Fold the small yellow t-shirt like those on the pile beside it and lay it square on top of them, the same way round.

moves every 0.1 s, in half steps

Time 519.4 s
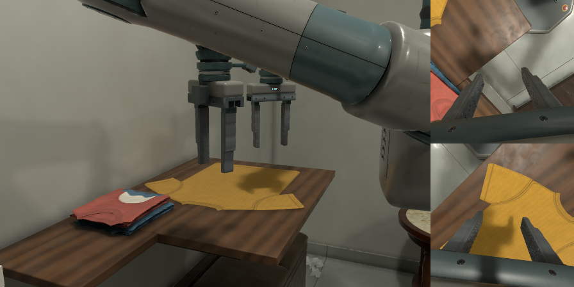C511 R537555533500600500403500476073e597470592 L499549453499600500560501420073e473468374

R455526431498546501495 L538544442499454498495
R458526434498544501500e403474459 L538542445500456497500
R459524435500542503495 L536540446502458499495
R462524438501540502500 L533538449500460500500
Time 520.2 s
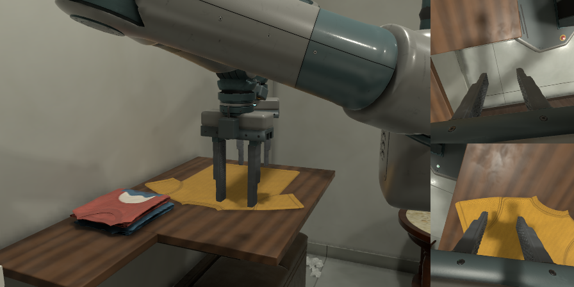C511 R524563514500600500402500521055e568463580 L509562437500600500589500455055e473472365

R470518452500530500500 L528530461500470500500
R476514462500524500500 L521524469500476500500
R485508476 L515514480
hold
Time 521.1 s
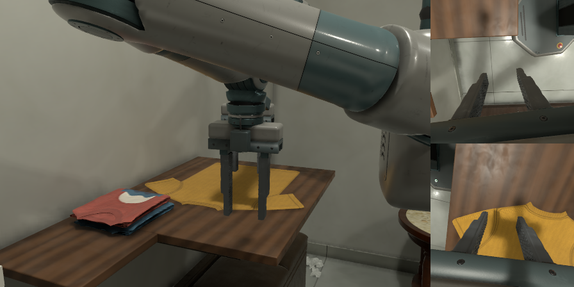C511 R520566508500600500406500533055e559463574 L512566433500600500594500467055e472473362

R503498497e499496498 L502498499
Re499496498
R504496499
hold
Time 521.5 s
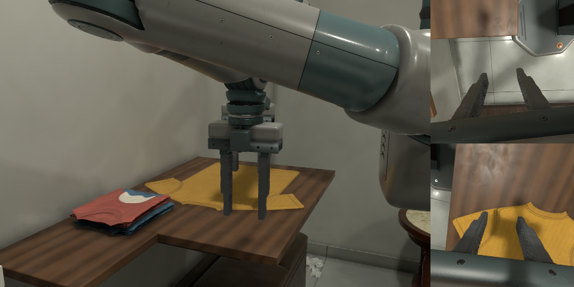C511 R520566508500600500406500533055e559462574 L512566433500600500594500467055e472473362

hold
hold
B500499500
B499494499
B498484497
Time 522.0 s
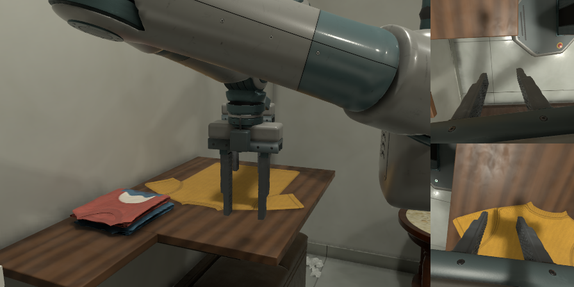C511 R520565509500600500406500533055e560462575 L512566433500600500594500466055e473473363

B497472495
R505500506 B496462493
B495453491
B494445490
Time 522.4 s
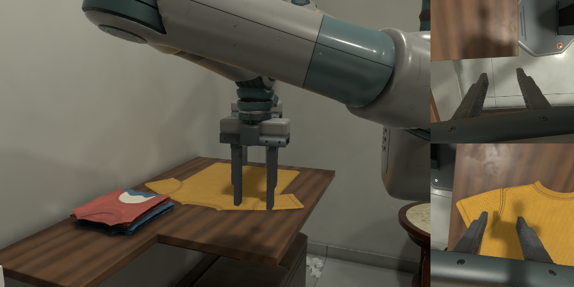C511 R528566524500600500406500535055e569462589 L519566448500600500594500465055e478473380

B493438489
B492434488
B492432487
B492432487
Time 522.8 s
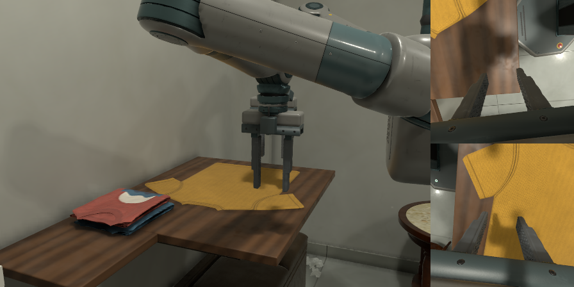C511 R544566551500600500408500538055e587462615 L532566476500600500592500461055e489473408

B493433488
B493436488
B493441489
B494447490
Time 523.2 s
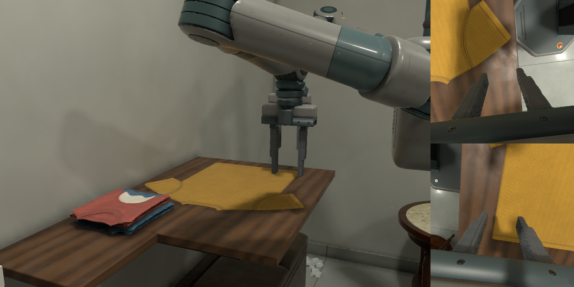C511 R561566578500600500409500542055e606462640 L546566504500600500591500458055e500473437

B495455492
B496464493
B497475495
B499486497
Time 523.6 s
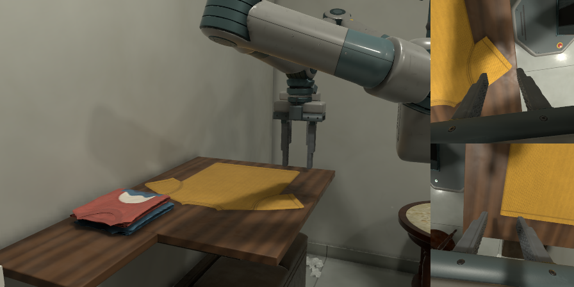C511 R571566594500600500410500543055e617462654 L555566520499600500590500456055e507473453

hold
hold
hold
hold
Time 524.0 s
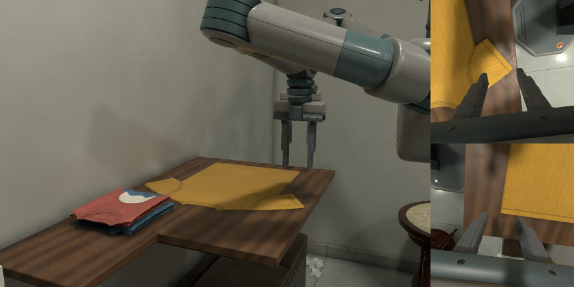C511 R571566594500600500410500544055e618462655 L555566520500600500590500456055e508473454

hold
hold
hold
hold
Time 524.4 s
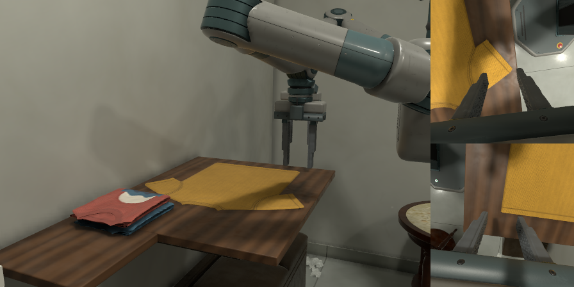C511 R572566594500600500410500544055e618462655 L555566520500600500590500456055e508473455

hold
R500514497 L502514499
R499532498 L502530499
R497560497501500502500 L500558497
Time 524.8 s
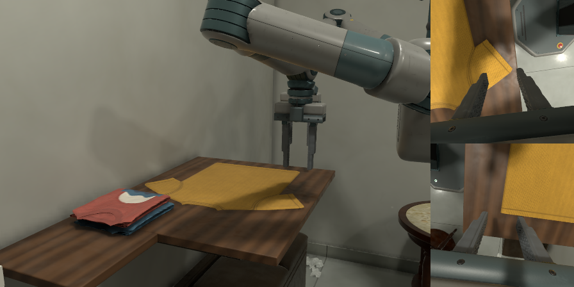C511 R571568594500600500410500544055e617463655 L555568520500600500590500456055e507475455

R495580497 L499580498501500502500
R495596497e459582511 L497596497e481574521
R495598497500500503500e463590512 L500598497
R495584497e471582512 L500582497
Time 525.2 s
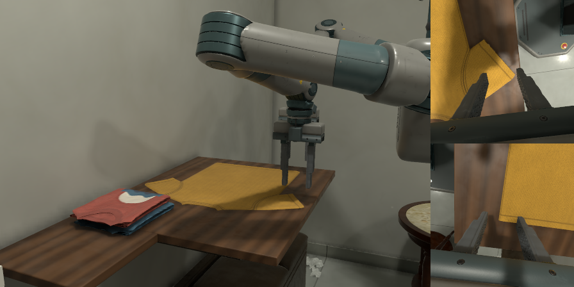C511 R570582594500600501410500544055e610474656 L554582520499600500590501456055e504486458

R497564497501500504500 L502562499501500502500
R500538497 L502536499
hold
L502506499
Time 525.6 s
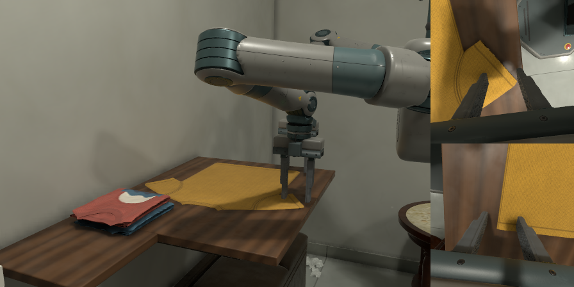C511 R570590594498600501410498544055e608481657 L555590520499600501590501456055e503492460

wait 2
L502498499
hold
R502500499 L502500499
R502502499 L502502499
R502504499 L502504499
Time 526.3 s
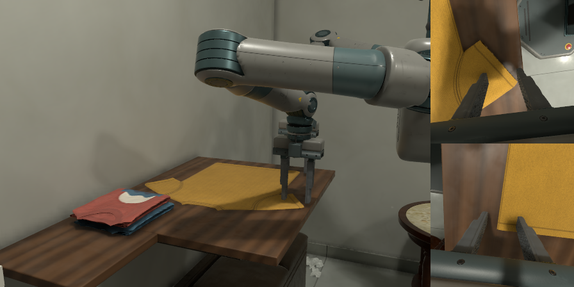C511 R570591594498600501410498544055e608482657 L554591520499600501590502456055e503493460

R502506499 L502504499
R502506499 L502504499
R502504499 L502504499
R502504499 L502504499
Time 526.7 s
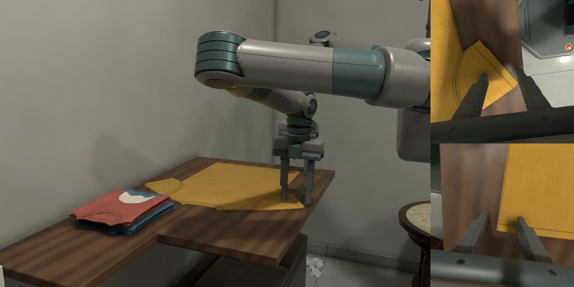C511 R569592594498600501410498544055e607482657 L554592520499600501590502456055e503494460

R502504499 L502504499
R502506499 L502504499
L502504499
hold
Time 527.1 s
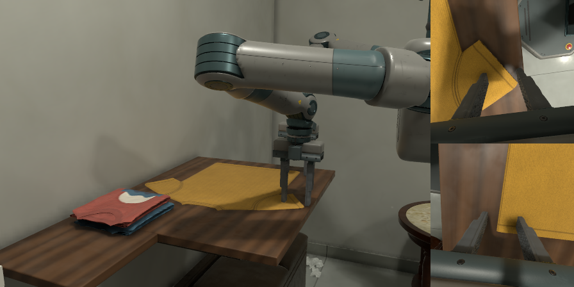C511 R569593594498600501410498544055e607483657 L554592520499600501590502456055e503495460

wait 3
R502500499 L503500500
R502502499 L503502500
R502504499 L503504500
R502504499 L502504499
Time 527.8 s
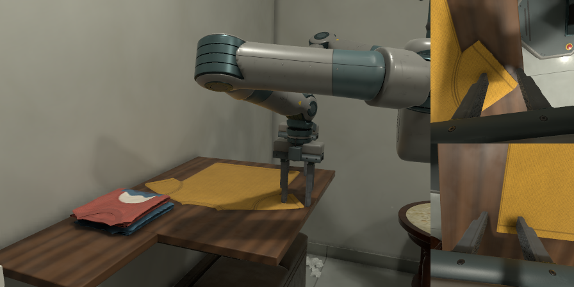C511 R569593594498600501410498544055e607484657 L555593520499600501590502456055e503495460

L502504499
L502504499
hold
hold
L502502499
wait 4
R500502500 L500502500
R498502501 L497504500
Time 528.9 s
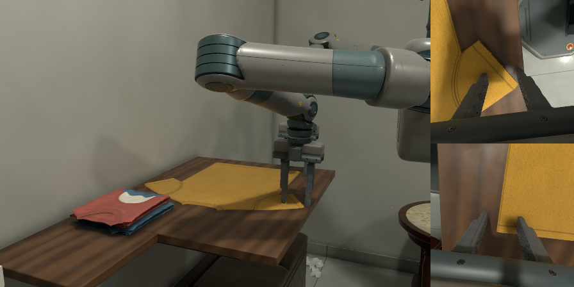C511 R569593594498600501410497544055e607484657 L554593520498600501590502456055e503495460

R494502502499500498493 L494502502500500500493
R493502504 L493502504
R493504504499500498494 L493502504500500500488
R493502504 L493502504
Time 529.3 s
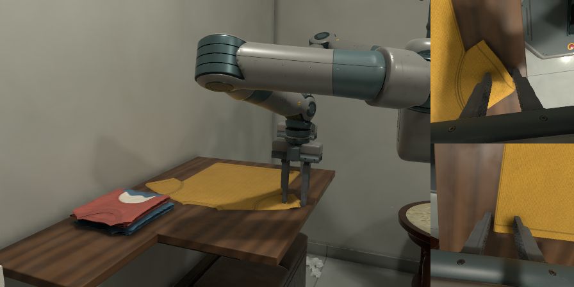C511 R568593594498600501410498544041e607484657 L553593520498600501590503456041e503495460

R493502504500500500493 L493502504499500498494
R493502504 L490504503
R493504504500500500494 L491502502499500498493
R491502505 L491502502
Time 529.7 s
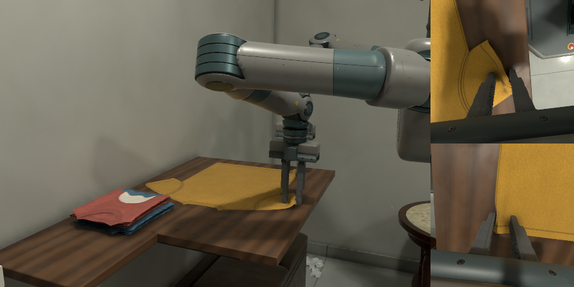C511 R567593595498600501410498544028e607484657 L552593521498600501590502456027e503495460

R491502505499500498493 L493504504500500500493
R491504505 L491504505
R493502504500500500493 L493502504500500500494
R493502504 L490502503
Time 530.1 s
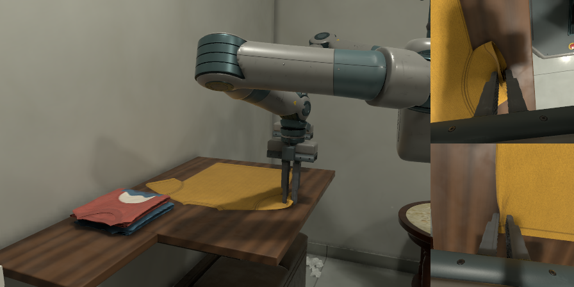C511 R565593596498600500410498544013e607484657 L550593522498600501590502456014e503495459

R493504504502500499495 L491502502500500500495
R491502505 L490502503
R493502504500500500495 L494504502500500500495
R494504502500500500500
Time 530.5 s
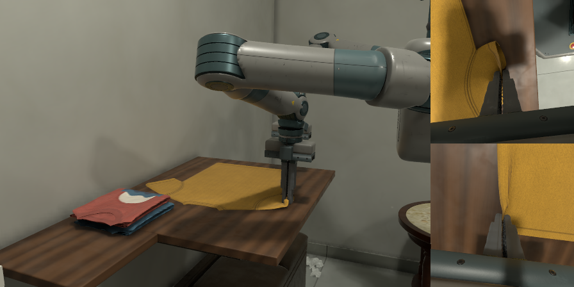C511 R564593596498600501410498544004e606484657 L549593522498600501590502456004e503495459

L498502501
R500502500
hold
hold
hold
R500504500
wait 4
R498498501499500498500 L497488500497500497500
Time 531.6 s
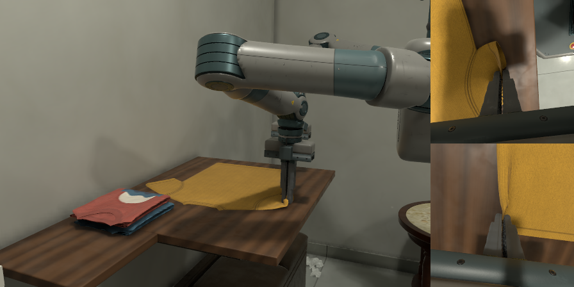C511 R564593596499600501410498544004e606484657 L549593523498600501590502456004e503495459

R498492501498500494500 L496472501498498494500
R497486503495500491500 L493458504495498491500
R498480501495500491500 L491450505495500491500
R497478503495500491500 L488448505495500491500
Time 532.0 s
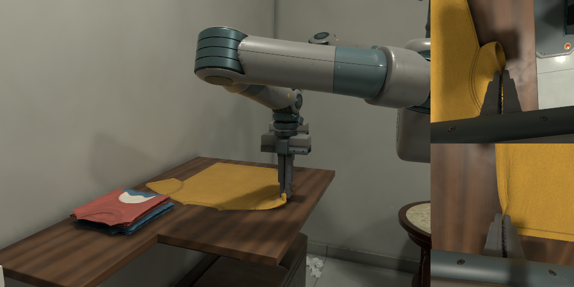C511 R563591597502600499410503544004e607483657 L548588523502600499590497457004e504491457

R497480503495500491500 L485450507497500490500
R494480502495500491500 L481450508497500490500
R493480504495500491500 L476452512495500491500e505472491
R491480505497500490500 L470450514495500491500e506472495
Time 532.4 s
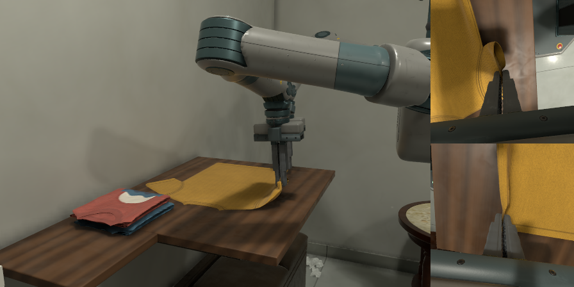C511 R562588597507600496410509544004e607482657 L544580525508600497590491457004e505486454

R490482506497500490500 L466450515495500491500e506474498
R487484506497500490500 L460454518495500491500
R487484506495500491500 L457456520495500491500
R484486506494500490500 L453460521494500490500
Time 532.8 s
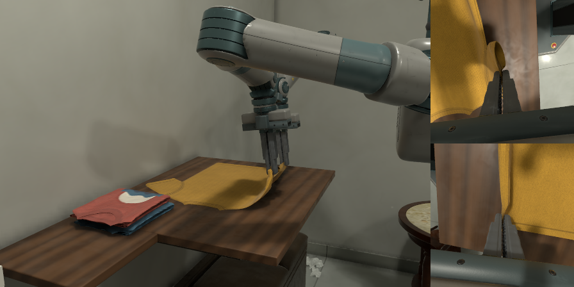C511 R560586598513599494411515543004e606482656 L538572528513599494589486457004e505482454

R485484507494500490500 L450462524495500488500
R484486508495500488500 L446464526495500488500
R482486510495500488500 L442470527495500488500
R479490509495500488500 L441478529494500490500
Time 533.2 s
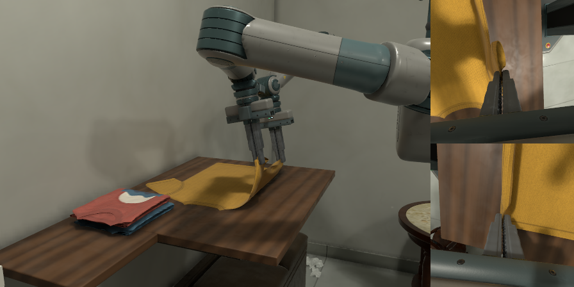C511 R557583600519598491412522543004e604483656 L529567532520598491588478458004e505482456

R479492509495500488500 L439486527494500490500
R479496509494500490500 L438496528494500490500e496514542
R481500508494500490500e474514485 L438506528495500491500
R481502508494500490500 L441516529495500491500
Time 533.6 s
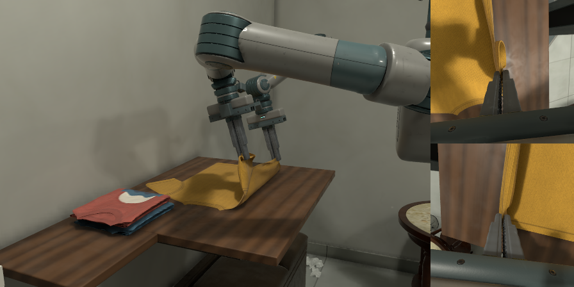C511 R553583602526596487414529542004e602485654 L519565537526596487586471459004e505484462

R481504508495500488500 L442522527495500491500
R482506507495500488500 L445526525497500490500
R484508508497500490500 L448528522497500490500
R485508507495500491500 L453532521495500491500
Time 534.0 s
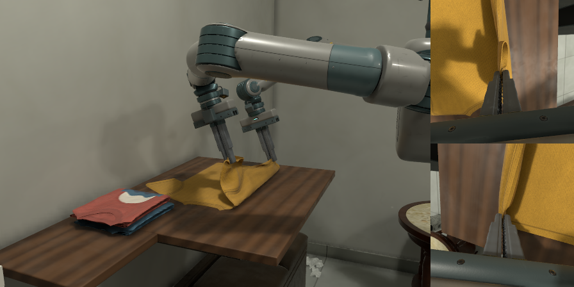C511 R550584603532594484416535541004e598488652 L509569541532594485584465460004e504490469

R487508506495500491500 L457536520495500491500
R488510505495500491500 L461540519495500491500
R490512506495500491500 L464542517495500491500
R491512505495500491500 L470542514496500493500
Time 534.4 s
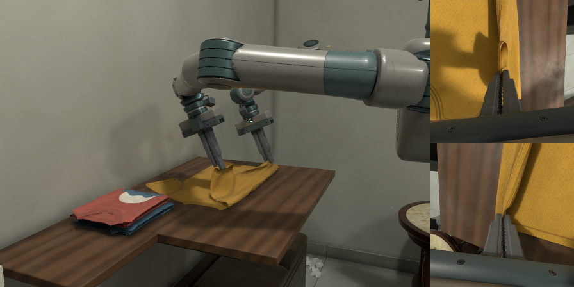C511 R548586604537591482418541540004e595491650 L502576545537591482582459461004e504496477

R493512504495500491500 L476544512496500493500
R494512502497500490500 L481542508496500493500
R496512501498500491500 L484544506496502493500
R498512501498500491500 L487544503496500493500
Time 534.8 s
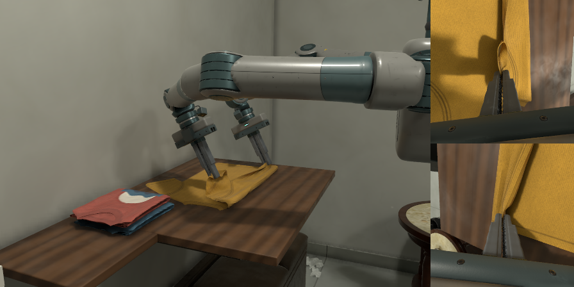C511 R546588605541589480420546539004e592495648 L498583547542589480580454462004e505503484

R498512501496500493500 L491544502496500493500
R500508500 L496532501496500495500
R500504500497500497500
R502500499
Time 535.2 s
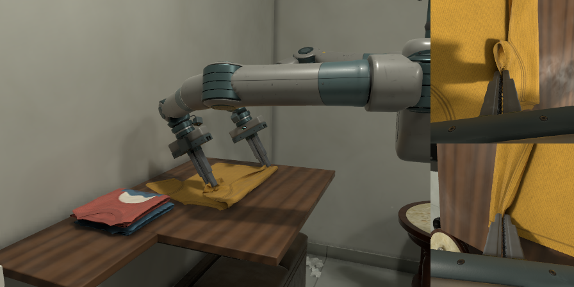C511 R546590605544587478422549538004e590497647 L497589548545587478578450462004e506508489

hold
hold
hold
R491492502504498505521 L493494504504500505521
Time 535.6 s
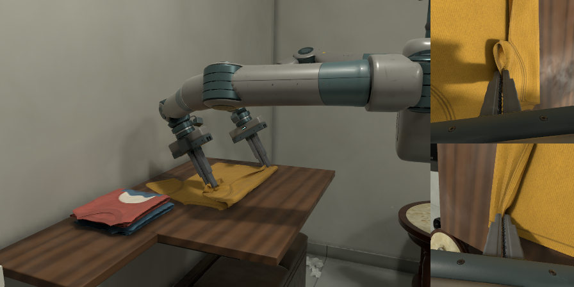C511 R546590605544587478422550538004e590498647 L497589547544587478578451462005e506509489

R482486507507498512500 L484490508506500510500
R473484512508498516500 L473488512510500518500
R470488514510500518500 L467490514509500521500
R469494516508500519500 L463494515511500522500
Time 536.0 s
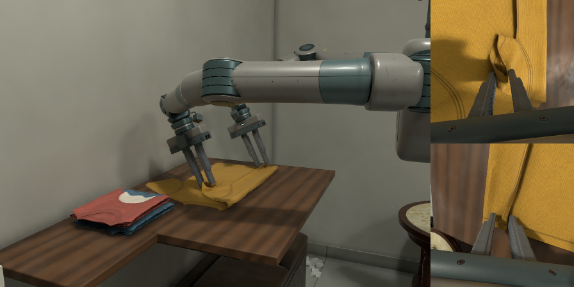C511 R542588607537591482418541540025e591495647 L492588550536591482582460460025e506506487

R466498515508500519500 L460496521511500522500e501484502
R464498517509500521500 L457498520512502524500e501478502
R462496516509500521500e498484494 L460494521512504524500e498480501
R463492518510500518500 L461490519509510524500
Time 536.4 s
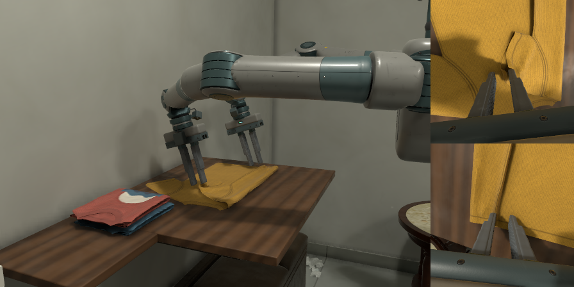C511 R535588610527595487414530541025e592492648 L485588553524596488586473457025e505502486

R464486517507500515504 L464484517506514523504
R464482517506500510500 L467480514504520523500
R463478518505500512500 L469476516501524523500
R463472518505500512500 L472472516501526523500
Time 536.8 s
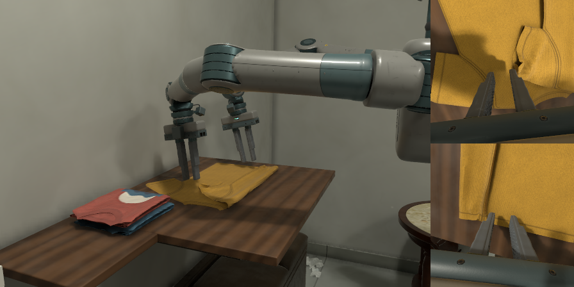C511 R529585613520597490412523542029e591490647 L480585556511599488584485447029e506498487

R463470518505500512507 L473470517501526523507
R463472518507500512500 L470470517502526524500
R460476518507500512500 L470476517501526523500
R460484518506500510500 L469484518499528521500
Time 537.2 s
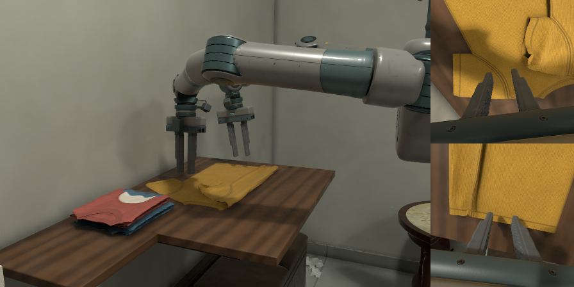C511 R523581617514599494411515543036e591487646 L475581559496599488576495435036e507494488

R460490518503500510506 L467488520497530521506
R460494518503500510500 L467494520494530518500
R460496518504500507500 L467496520494530515500
R463498518504500507500 L469498518493528514500
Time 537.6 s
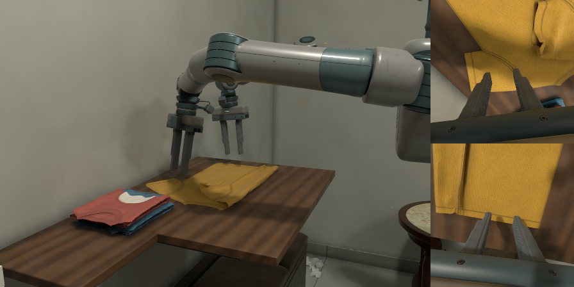C511 R516580620509599495410510543042e589488645 L469580563484598487564500423042e508493492

R464500517505500506505 L469498516493528514505
R466500515 L470500517493528514500
R467498514502500506500 L470498517493528511500
R469498513502500506500 L470500517493526511500
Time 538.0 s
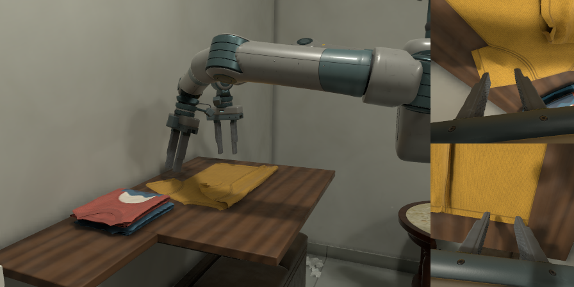C511 R510581623507600497410507543047e587489642 L464580566476596486551501414047e509493496

R469498513502500506506 L471500519495524509506
R470500514502500506500 L473502517495522509500
R472500513502500506500 L474502516495522509500
R473500512502500506500 L473502515495520509500
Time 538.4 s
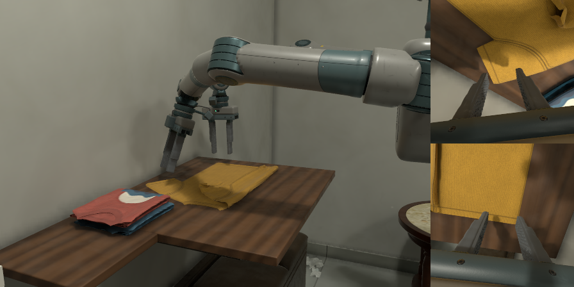C511 R505581625504600498410504543053e585491641 L459581569469594487540500408053e510494500

R475498511504500505500 L477502514495520509500
R482498507 L484500508
L493500504498508504500
hold
